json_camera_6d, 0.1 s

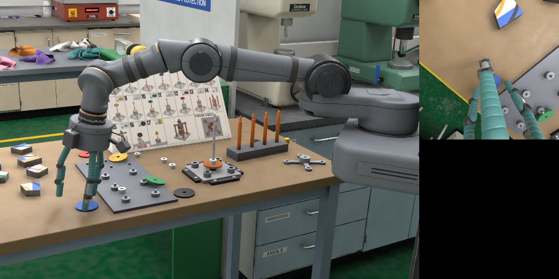R -318 138 1337, -22 92 32, -47 -38 80, 83. Camera 1401, 3 -95 -32
{"arm": {"position": [-0.318, 0.138, 1.337], "rotation": [-0.856, -0.029, -0.516, -0.467, -0.384, 0.797], "gripper": 0.083}}

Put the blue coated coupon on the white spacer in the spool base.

{"arm": {"position": [-0.320, 0.138, 1.336], "rotation": [-0.854, -0.035, -0.519, -0.466, -0.389, 0.794], "gripper": 0.083}}
